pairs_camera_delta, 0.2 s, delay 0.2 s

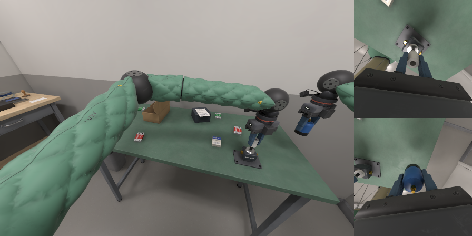R 593 44 551, 1 85 53, 98 -10 16, 45. L 357 112 547, 1 85 53, 99 -9 12, 27. Base. Head -9 31. Camera 1404, -1 -85 -53

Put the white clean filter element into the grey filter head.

R: position x=+0 y=+0 z=-1 grip=-10 | L: position x=+0 y=+9 z=+6 grip=-27 | base forward=+0 left=+0 turn_left=+0.0 | head pan=-0.1 tilt=+0.0
